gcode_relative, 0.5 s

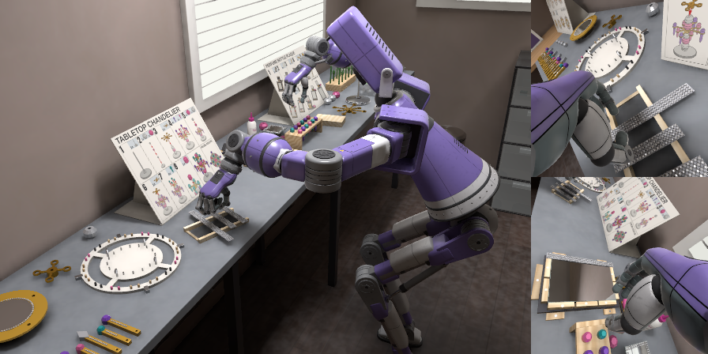R 471 -231 203, 0 0 -100, 71 70 0, 35, tips 15 22 125, 23 71 125, 6 72 126, -10 40 66. L 584 402 55, -2 -2 -100, -59 -80 3, 16, tips 17 -25 107, 17 -68 108, 7 -44 74, -10 -40 66. Base. Camera 76 1629 827, 25 -86 -45, -97 -26 -3

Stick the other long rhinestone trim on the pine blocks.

T1 G91 G1 X0.0 Y0.0 Z0.0 A0.0 B0.0 C0.0 S34.6
T2 G91 G1 X18.8 Y4.7 Z-39.2 A-0.2 B0.1 C0.8 S15.7
